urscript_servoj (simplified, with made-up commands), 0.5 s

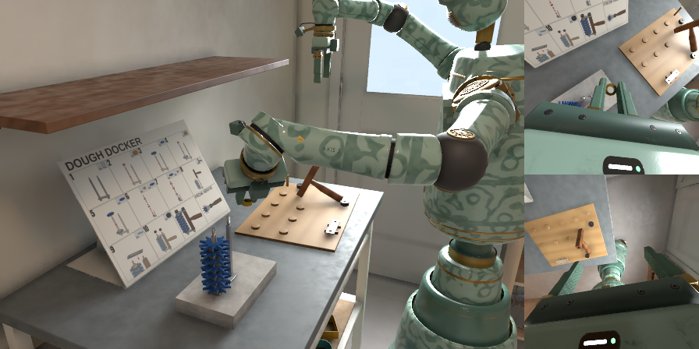R joints 134 23 -107 81 -95 116 -165, 495 -120 361, 0 0 -100, 0 -100 0, 110. L joints 64 82 -52 80 143 -86 146, 497 492 199, 40 -50 -77, -77 -63 0, 19. Torso joints 341. Base. Camera 179 1216 552, 34 -87 -36, -93 -36 -1
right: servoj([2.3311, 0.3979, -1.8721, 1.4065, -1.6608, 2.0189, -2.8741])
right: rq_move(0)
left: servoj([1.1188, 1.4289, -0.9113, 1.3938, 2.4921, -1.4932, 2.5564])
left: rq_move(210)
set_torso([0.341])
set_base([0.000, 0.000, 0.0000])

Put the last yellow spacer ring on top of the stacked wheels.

left: servoj([1.1750, 1.3671, -0.8770, 1.0842, 2.3707, -1.4944, 2.6212])
left: rq_move(228)
